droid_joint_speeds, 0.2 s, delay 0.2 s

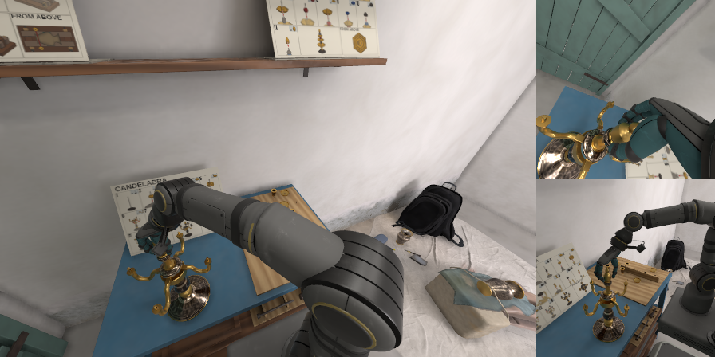R joints -34 -4 2 104 17 47 -30, 366 291 289, -1 -2 -100, 52 85 -2, 30, tips 13 18 105, 20 61 105, 6 60 105. Torso joints 459. Base. Camera 21 128 707, 76 -29 -59, -36 -93 0

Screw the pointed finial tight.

[0.17, 0.81, 0.13, -1.05, 0.08, 1.37, -1.49, 0.63, 0.000, 0.000, 0.000, 0.000, 0.000, 0.000, 0.000, 0.000, 0.000, 0.000, 0.000, 0.000, 0.00]
